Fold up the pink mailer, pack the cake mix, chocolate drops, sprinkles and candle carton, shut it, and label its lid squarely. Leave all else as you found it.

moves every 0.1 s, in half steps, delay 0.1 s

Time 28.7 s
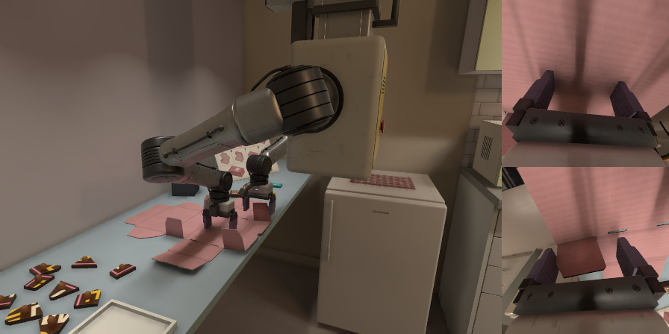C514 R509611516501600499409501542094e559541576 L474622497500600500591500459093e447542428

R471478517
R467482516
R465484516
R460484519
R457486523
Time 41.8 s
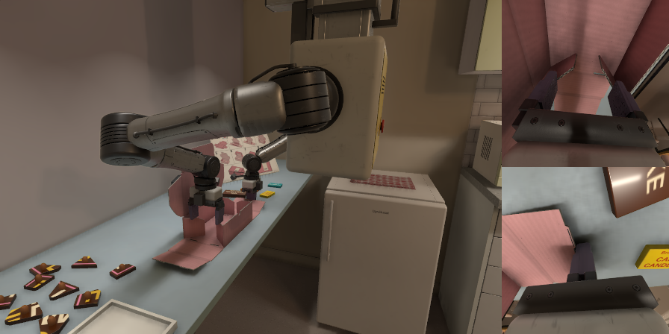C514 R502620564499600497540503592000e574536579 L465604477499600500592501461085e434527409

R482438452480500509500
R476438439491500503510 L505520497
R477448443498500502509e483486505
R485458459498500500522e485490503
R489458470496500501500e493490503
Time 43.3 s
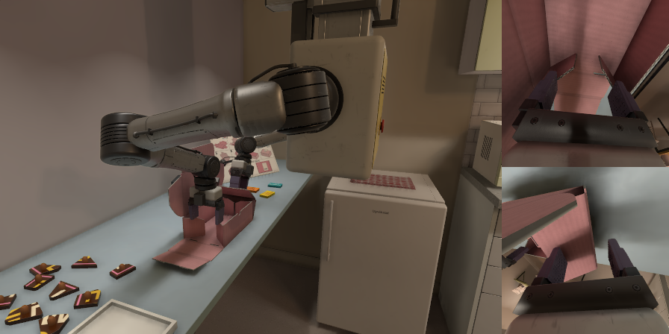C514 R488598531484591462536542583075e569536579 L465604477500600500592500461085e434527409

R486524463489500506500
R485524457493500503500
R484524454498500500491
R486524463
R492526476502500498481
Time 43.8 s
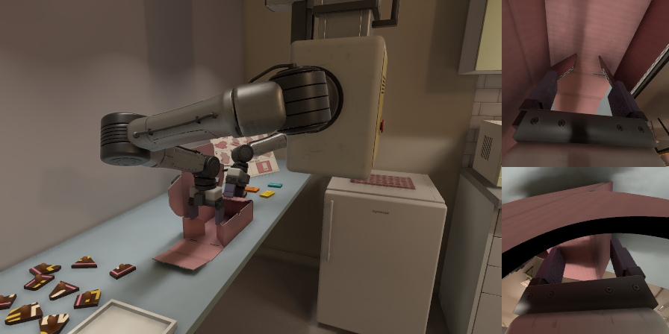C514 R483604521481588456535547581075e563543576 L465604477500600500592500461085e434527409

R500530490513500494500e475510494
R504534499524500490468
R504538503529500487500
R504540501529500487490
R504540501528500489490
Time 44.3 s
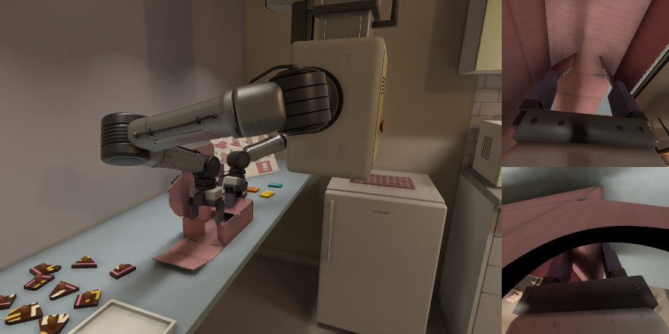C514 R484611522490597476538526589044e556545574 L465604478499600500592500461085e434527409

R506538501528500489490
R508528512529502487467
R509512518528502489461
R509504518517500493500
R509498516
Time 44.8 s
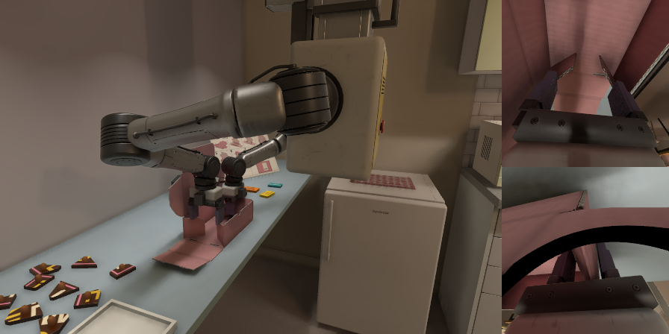C514 R485617524499600499540501592029e548548571 L465604478500600500592500461085e434527409

R510498514
hold
hold
R502498500500500500496
hold
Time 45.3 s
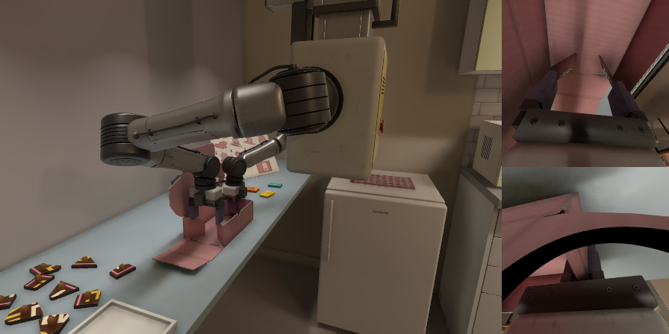C514 R485617526500600499540501592011e550547571 L465604478500600500592500460085e434527409

R502498500500500500497
R502498498500500500497
R502498498
R502500498
R502504498500500500500
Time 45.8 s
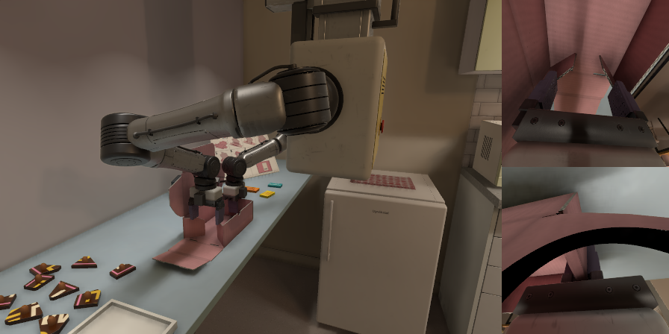C514 R486617526500600500540500592009e550547571 L465604478500600500592500460085e434527409

R502508498
R502514498
R502520498
R502528498
R502534498
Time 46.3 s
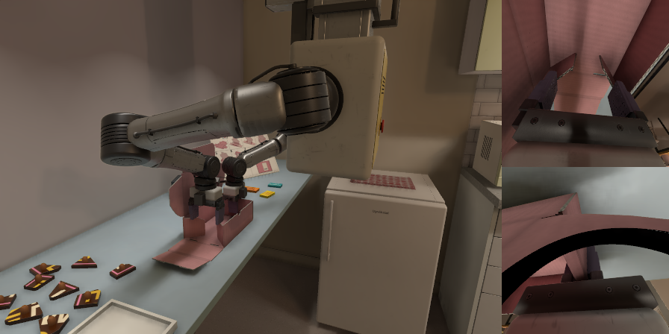C514 R485617526500600500540500592009e550548571 L465604478500600500592500460085e434527409

R503536496
R505538497
R505540497
hold
hold
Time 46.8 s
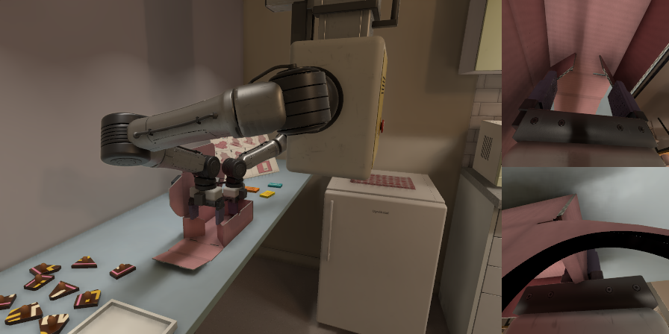C514 R485618526500600500540500592009e549548571 L465604478500600500592500460085e434527409

R503538496498500500504 L503488492500498500460
L500462486500494500460e490472486
L492464474500480500460e487472471
L486482463500468500500e490490464
L488498455500464500500e491502456
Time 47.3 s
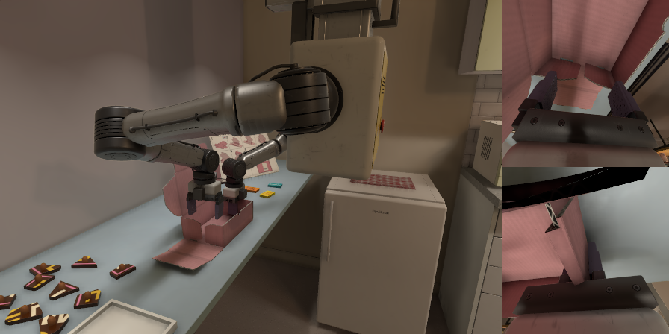C514 R485619526500600499540501592013e549548571 L464598473500600500596500473077e432523404

L486500453500462500460e492500454
L486502453498462500460
R504534499502500498495 L484500453498462500460
R504526499 L484502453500462500460
R504518499 L484502453500462502460
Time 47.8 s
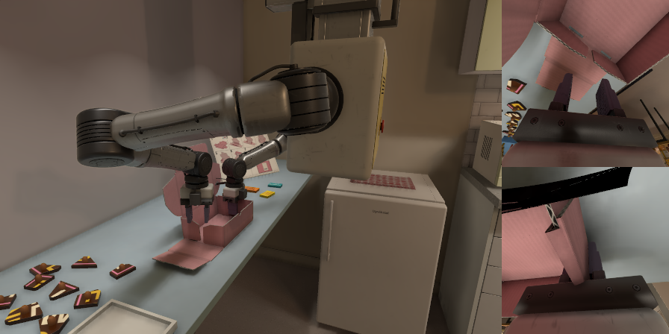C514 R485618526499600499540501592014e550548571 L460598462500600500600500505037e430523393

R500502498500500500510 L506500509498512500500
hold
R500504500502500500504 L507498519
L496500497500500500500
hold
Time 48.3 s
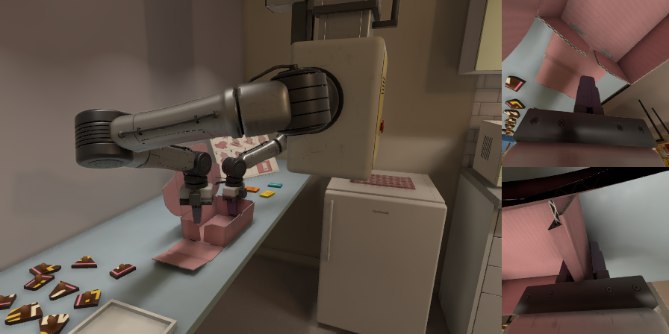C514 R485618525499600499540502592022e550548571 L460598462500600499600500504000e430524392

hold
hold
R502508500500500500512 L502504502500504500540
L503504505500508500540
L503504507500512500540
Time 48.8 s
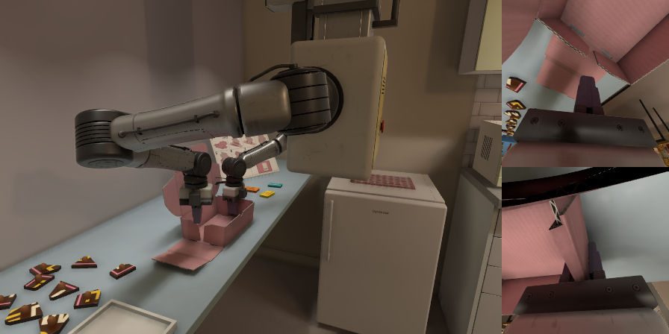C514 R485618525499600498540502592015e550548571 L460598463500600499600500501000e430524393

L503504509500516500540
L503504509500518500540
L503504509500518500540
L503504509500516500540
L502504511500516500540
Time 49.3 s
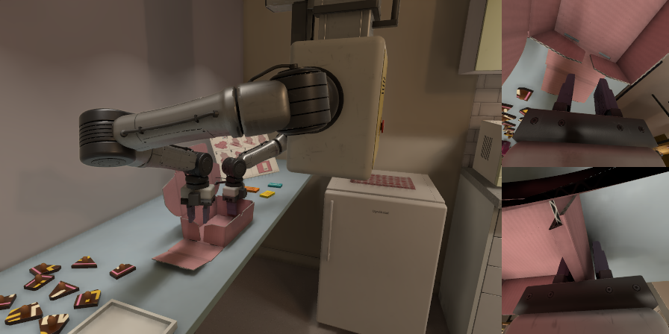C514 R485618525499600498540502592026e550548571 L461599466500600500599500486044e431524396

L502504511502516500540
L503504509502516500532
L503504509500518500500e502496514
L502504511500518500500e501492516
L502504511500516498500
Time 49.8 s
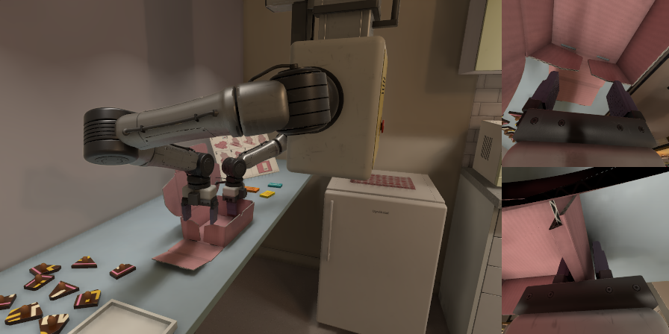C514 R485618525499600498540502592026e550548571 L461600469500600500595500470085e431523399

L503502509500514498500
L501502506500512500500
L501504504500510500500
L502510502500506500500
L502516500
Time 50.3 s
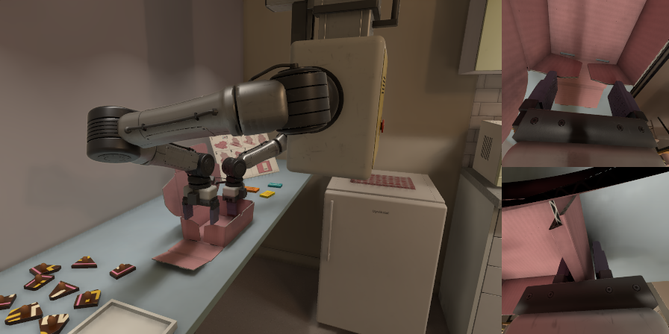C514 R485618525499600498540502592026e550548571 L462601470500600500592500460085e431523401

L500518500
L500516500
L500512498
L500512498
L502512502
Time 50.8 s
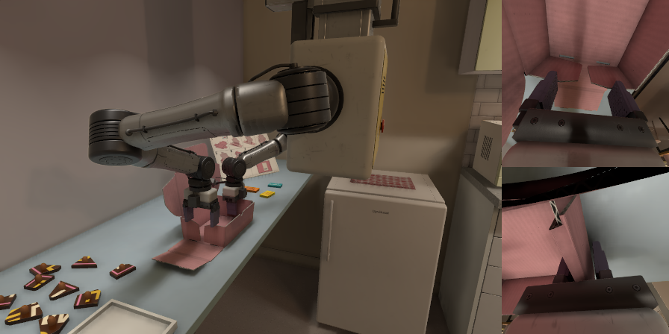C514 R485618525499600498540502592026e550548571 L462603471500600501592500460084e432525402

L505510509
L508510514
L509512516
L509512516
L509514516
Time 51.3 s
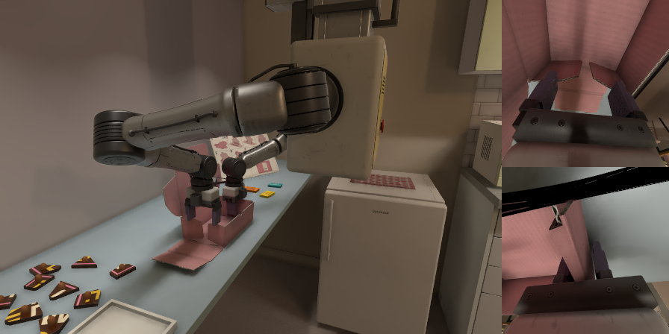C514 R485618525499600498540502592026e550548571 L463603474500600501592500460084e432525404

L508514514
L506516509
L505518505
R504506501502500498483 L504520503
L504522501
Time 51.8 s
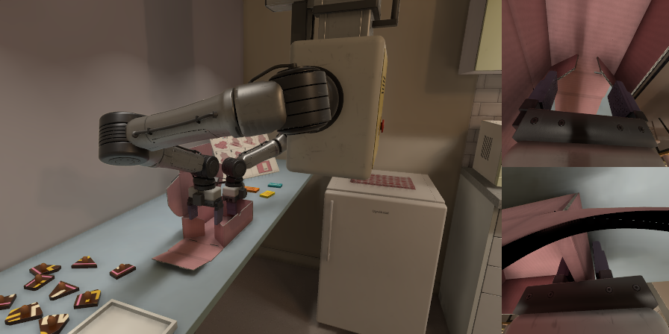C514 R485618525499600499540502592026e550548571 L464604477500600501592501460084e434526408

R502506498502502498500 L504522499
R502504498502502498500
R502502498
R501498494500500500497
R501496494
hold
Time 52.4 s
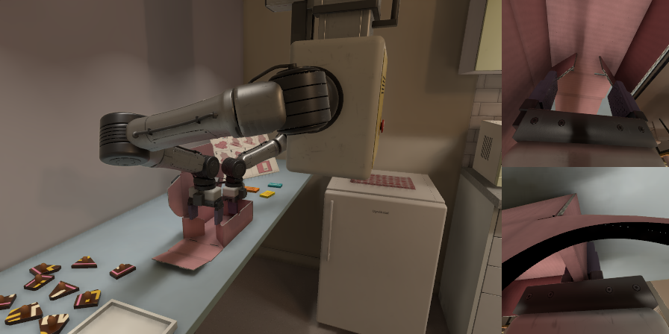C514 R485618526500600500540500592009e549548571 L464604477499600501592501460084e434527408

hold
R500502498
R500510498500502500500
R500516498
R500524498
R500530498
R500536498
R502538498
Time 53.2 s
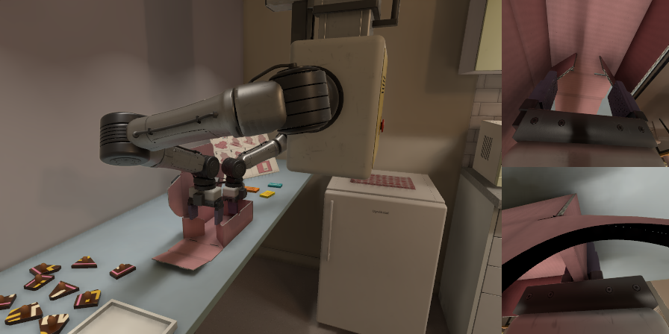C514 R485618526500600500540500592009e549548570 L464604477500600501592501460084e434526408

R502538498
hold
hold
R502536498498502500504
hold
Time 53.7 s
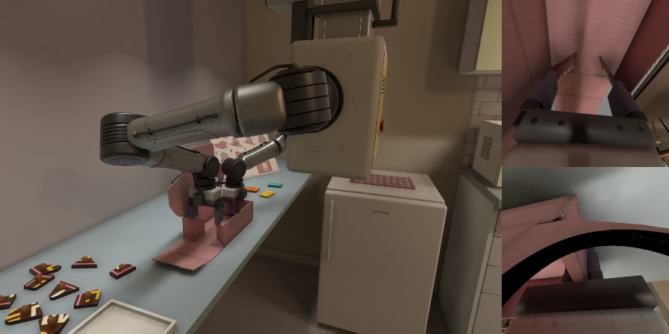C514 R485618526500600500540500592009e549548570 L464604477500600501592501460084e434527408

hold
hold
R502534500502502498500
R504534503507502497500
R504534503507502495500
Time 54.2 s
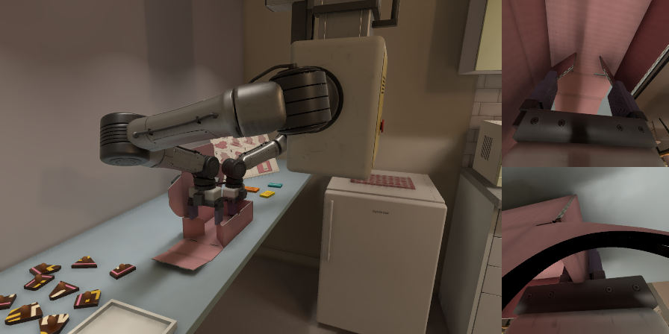C514 R485619526500600501540499592013e549549570 L464604477500600501592500460084e434527408

R504536503505502495500
hold
hold
hold
R504534501501502496495
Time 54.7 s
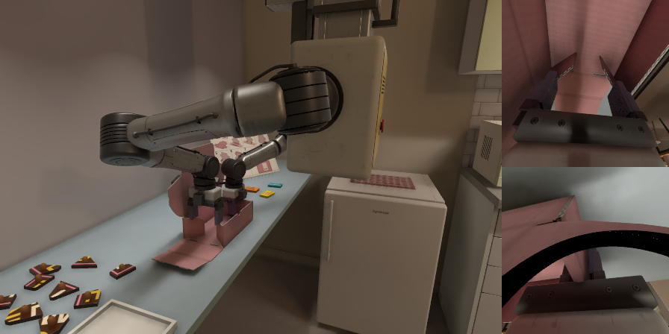C514 R485619526500600503540497592013e549549570 L464604477500600501592500460084e434527408

R502530498496502497500
R501526496494502501500 L501516494500500500460
R501522496 L501490492500498500460
R502520498498502498500 L498464486498494500460
L492462474500480500460e488472476
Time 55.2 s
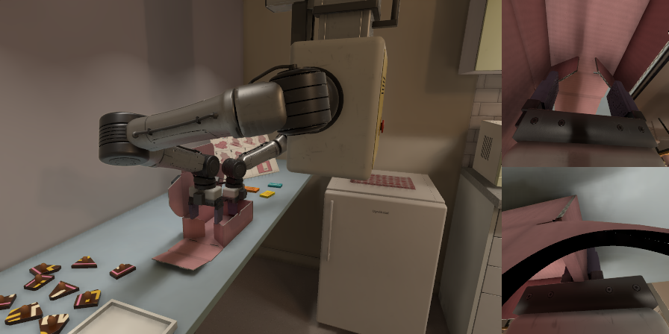C514 R485618526499600501540500592010e549549570 L464601476500600500592500462072e433525407

L488482463500468500460
L488498455500462500460
L486502455500462500460
L486504455500462500460
L486504455500462500464
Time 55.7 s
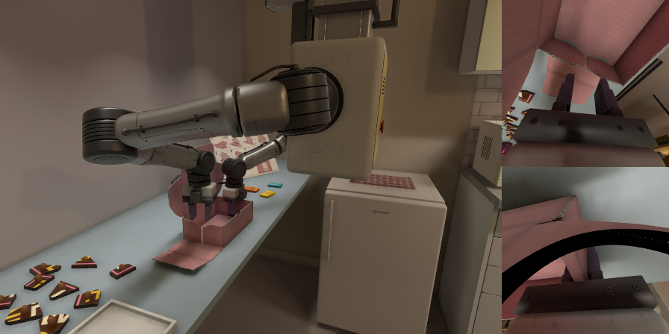C514 R485618526499600501540500592009e549549570 L461598465500600501600500494027e430524395

L486504453498462500500
L488502453498462500500
L488504455500464500500
L485506457500464500500e500500453
L483508456500462500500e502500456
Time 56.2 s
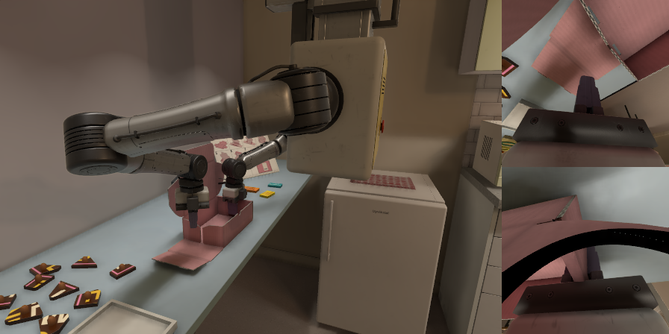C514 R485618526499600501540500592009e549549570 L457599454500600500596500529000e430525382

L481508458498462500500
L481510458498462500500
L483512460500462502500
L481516460500462502500
L478518462500462500500
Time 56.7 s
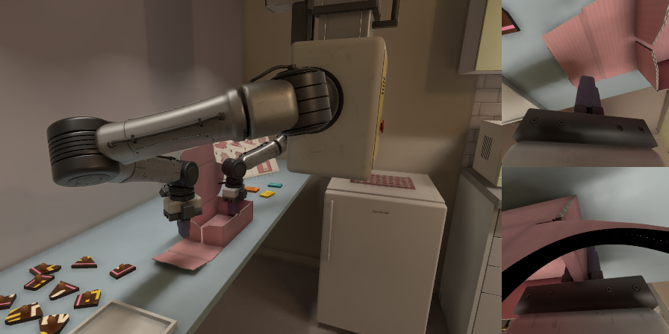C514 R485618526499600501540500592009e549549570 L452602443499600500579501561000e432527370

L476520463500462500500
L478520464500462500500
L478520464500464500500
L478520464498464500500e509504469
L478518466498466500500e509502473
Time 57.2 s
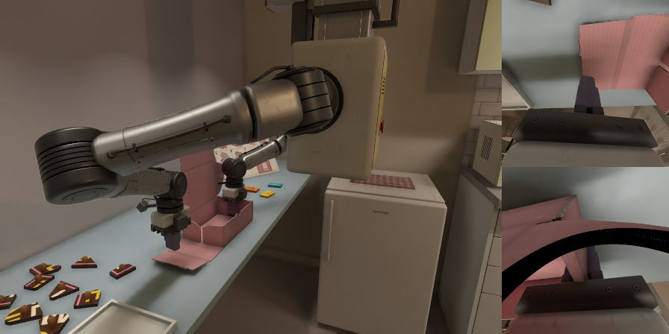C514 R485618526499600501540500592009e549549570 L446607434500600499553501585000e434529360

L482516473500470500500e508504477
L491510482500482502500
hold
L498500498500500500500
hold
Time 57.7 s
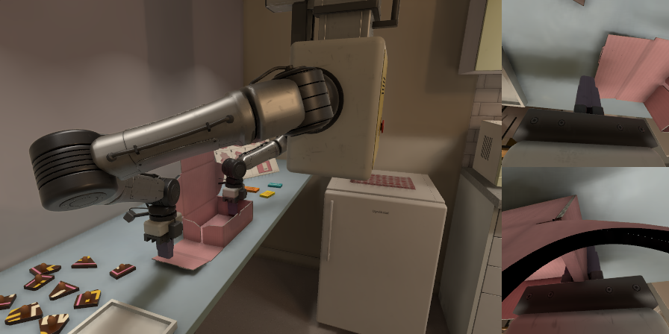C514 R485618526499600501540500592009e549549570 L443609430499600499541501591000e436530356

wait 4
L501500496
hold
hold
hold
L500526498
L502554498
L506566499
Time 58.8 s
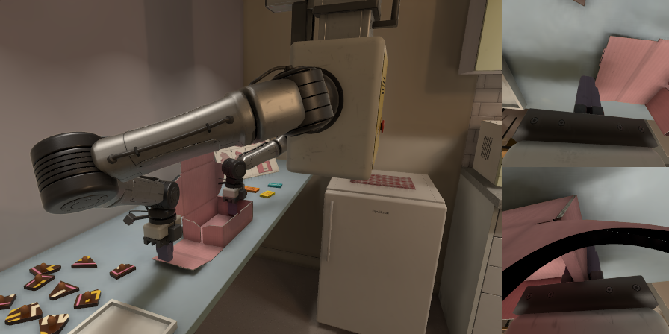C514 R485618526499600501540500592009e549549570 L444615430500600499541501591000e436533357

L506560499500498500500
L505538505
L506508513502500500500
L510478524515502495500
L515450531524500488500e498476477
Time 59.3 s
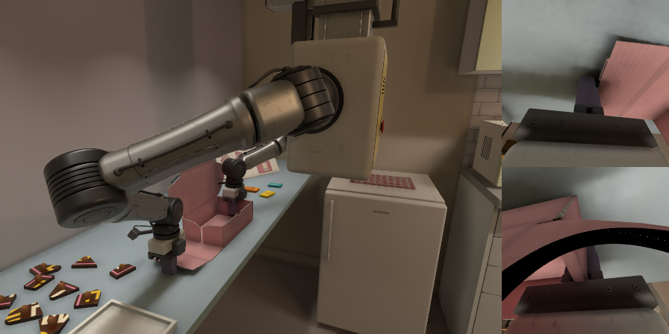C514 R485618526499600501540500592009e549549570 L445621433501600503540497592000e437537359

L519434542520500491500
L525436557509500497510
L525446555502500498509
L519458540500500498522
L513458529502500498500
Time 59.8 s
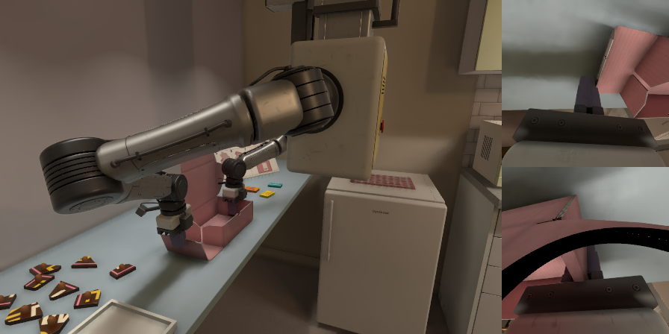C514 R485618526499600501540500591009e549549570 L450606444505599512539487591001e435533363

L514458527507502497535
L513462529511500496500
L516468533513500494533
L519476540517500493500e496496511
L521486544520500491529e500506514
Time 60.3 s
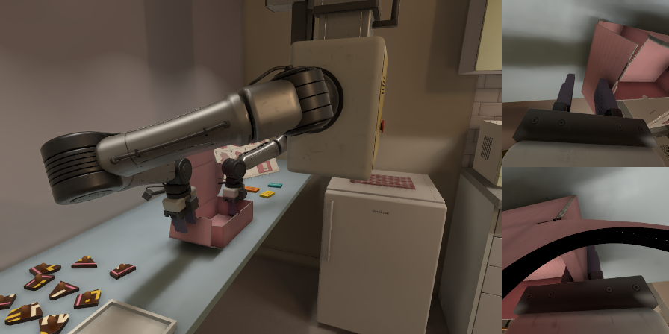C514 R485618526499600501540500592009e549549570 L455596454510597522539476589044e433531366

L521498544518500491500e501516516
L521508544517500493522
L519514540517500493500
L516520535517500493500
L515524533515500495500
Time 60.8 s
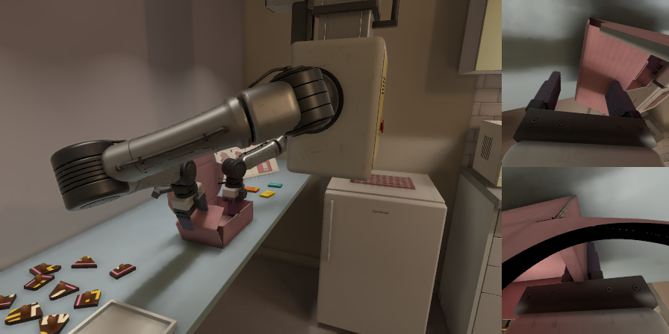C514 R485618526499600501540500591009e549549570 L460598466517591538536458583075e435537370

L516524533511500494500
L519522540507502497500
L519522542502502500491
L516524533500500500500
L511526520498500502481
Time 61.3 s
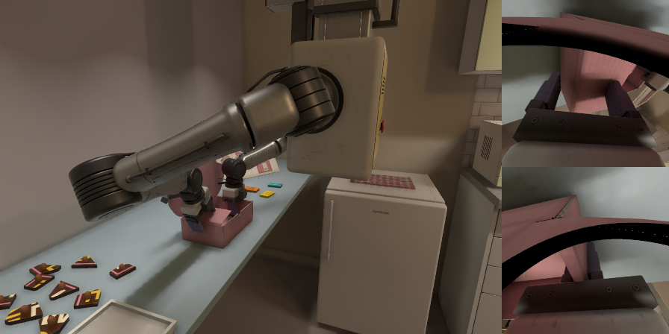C514 R485618526499600501540500591009e549549570 L464604476519588544535452580069e437544378

L505530507487500506500
L502534500476500510482e498496548
L500540498472500511500
L502542498472500511490
L503542496473500514490
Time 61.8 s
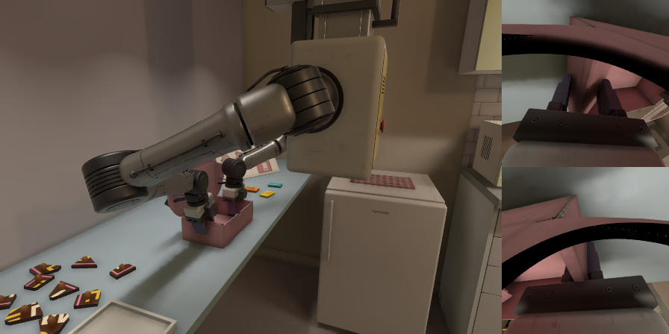C514 R485618526499600501540499591009e549549570 L463611475510597524538474589039e436543389

L501540494473500514490
L500528490472500511490
L498518487474500510490
L497510485484500507490
L497504485493500503490
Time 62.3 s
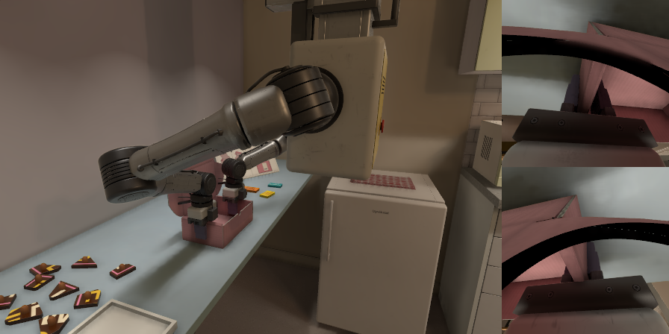C514 R485618526499600501540500591009e549549570 L463616473500600501540499592018e437543399

L498502487498500500491
hold
L499500492500500500496
hold
hold
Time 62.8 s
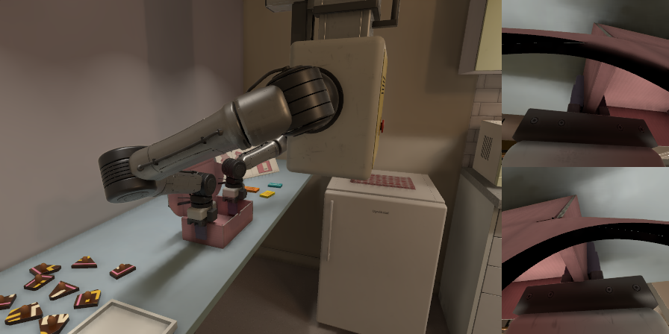C514 R485618526499600501540500592009e549549570 L462617472500600501540499592009e437543398

hold
hold
L501504496
L500506498
L500512498
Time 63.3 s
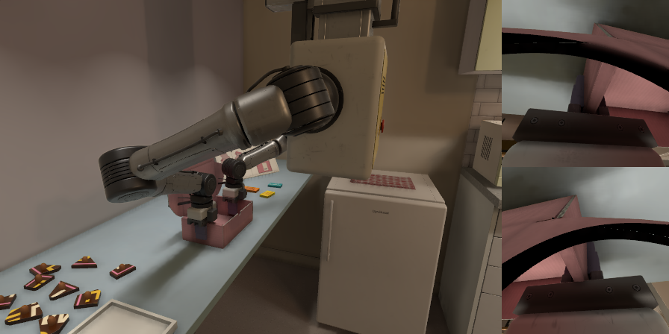C514 R485618526499600501540500592009e549549570 L462617472499600500540500592009e437543399

L500518498
L500526498e503508505
L500532498
L500536498
L502540498
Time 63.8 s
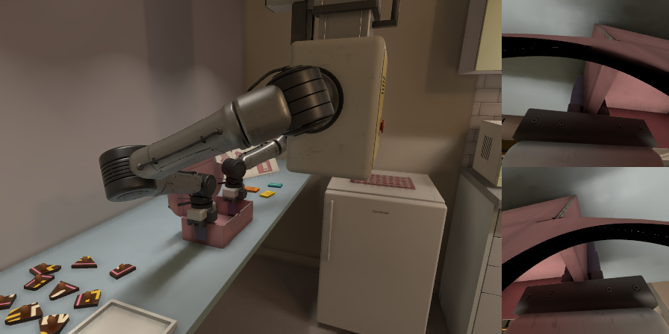C514 R485618526499600501540499592009e549549570 L462618472500600500540500592009e437543399

L502542498
L502542498
hold
hold
L502538498502500498504
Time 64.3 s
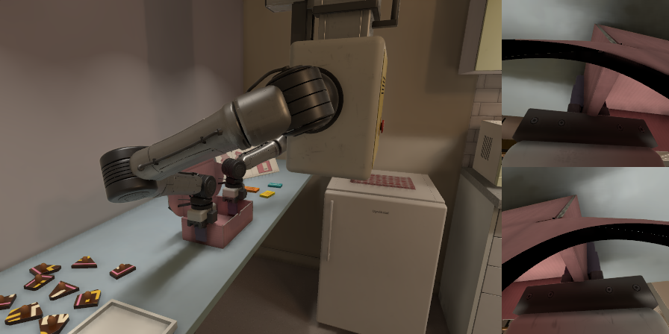C514 R485618526499600501540499592009e549549570 L462618472500600500540500592009e438544399

hold
hold
hold
L501538494496500501500
L499538492491500503500
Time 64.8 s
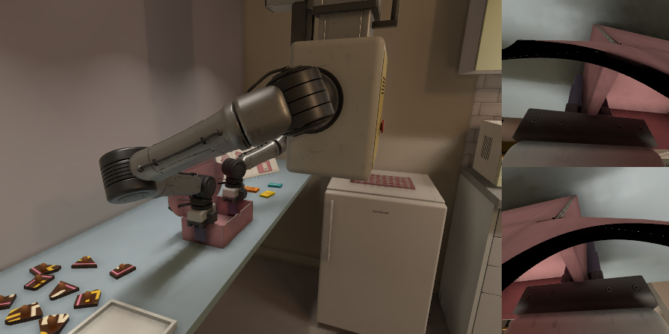C514 R485618526499600501540499592009e549549570 L462618472500600502540498592013e437544399

L499538492489500502500
hold
hold
R503514496498502498517 L501528496500502498500
R504510499 L502518498503502496500
